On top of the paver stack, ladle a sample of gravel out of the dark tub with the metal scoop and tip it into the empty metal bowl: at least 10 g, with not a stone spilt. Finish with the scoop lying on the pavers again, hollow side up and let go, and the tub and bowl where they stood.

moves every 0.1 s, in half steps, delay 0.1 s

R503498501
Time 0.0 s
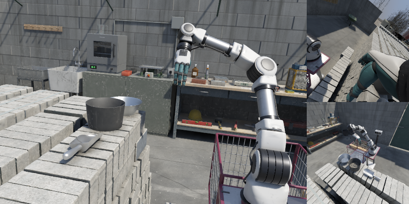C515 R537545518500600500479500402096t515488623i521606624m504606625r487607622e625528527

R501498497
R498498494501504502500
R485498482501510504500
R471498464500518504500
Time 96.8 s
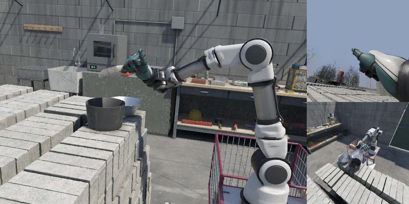C515 R481529457450523417470405492000t570593580i522541562m506539553r488541547e591507465

R512516493536498544500
R504526500536498542500
R497534508536498542500
R491536514534500543500
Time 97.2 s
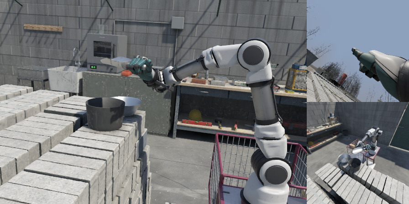C515 R482534455442527423499405468000t570593580i522541562m506539553r488541547e586509466

R482536520536500544500
R476532522536500544500
R470528529536498542500
R465524533536498542500
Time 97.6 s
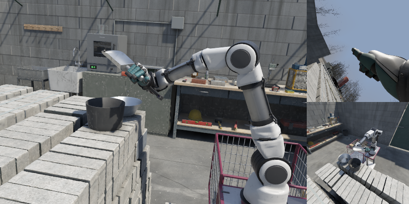C515 R477542459434527430526420445000t570593580i522541562m506539553r488541547e576513468

R462518536532500537500
R464512533528500534500e459524520
R474504527520500524500
R487498516511500513500
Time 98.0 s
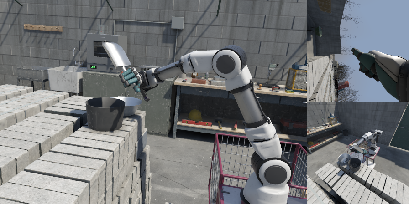C515 R469545466428523435544443431000t570593580i522541562m506539553r488541547e568517472

R497496508504502505500
R501496504
hold
hold
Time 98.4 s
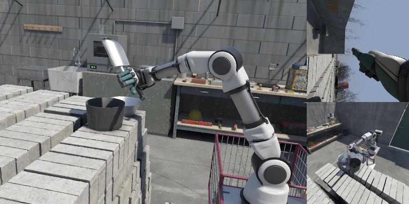C515 R468546467427523436545446429000t570593580i522541562m506539553r488541547e567518472

hold
hold
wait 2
R509496496497500497500
R517494489492500490500
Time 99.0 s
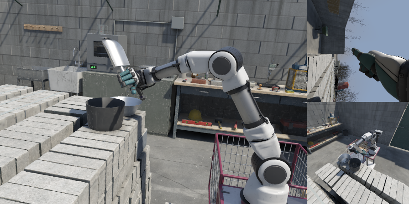C515 R468546467427523436545446429000t570593580i522541562m506539553r488541547e567518472

R531486480483500479500
R540478472474500467500
R545470467468500461500
R545464467464498456500
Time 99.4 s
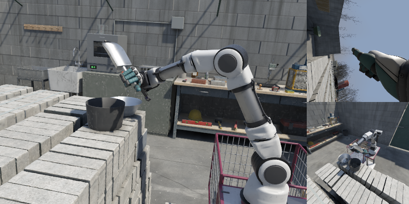C515 R474543462431526433534430438000t570593580i522541562m506539553r488541547e575513470

R539456472463498454500
R532452477463500454500
R525448486464500456500
R519446495464500456500
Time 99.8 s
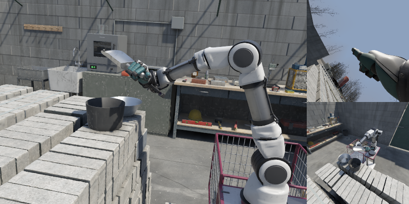C515 R481535456440528425508409460000t570593580i522541562m506539553r488541547e586509467

R513448512462502457500
R510448532460506458500
R508450559460508458500
R507452579461508459500
